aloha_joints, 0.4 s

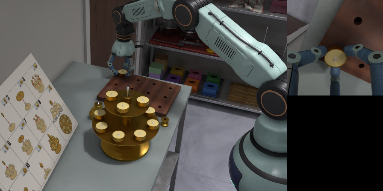R joints 44 57 56 6 62 -120, 460 -464 43, 0 0 -100, 29 96 0, 35, tips 0 -25 146, 22 13 146, -23 13 146. Torso joints 279. Base. Camera 394 942 901, -2 -82 -57, -100 -2 6
[0.770, 0.991, 0.977, 0.104, 1.081, -2.092, 0.24, 0.000, -0.025, 0.146, 0.022, 0.013, 0.146, -0.023, 0.013, 0.146, 0.279, 0.000, 0.000, 0.000]

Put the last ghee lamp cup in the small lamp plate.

[0.756, 0.875, 1.074, 0.102, 1.097, -2.111, 0.14, 0.000, -0.019, 0.144, 0.015, 0.009, 0.144, -0.017, 0.010, 0.144, 0.279, 0.000, 0.000, 0.000]
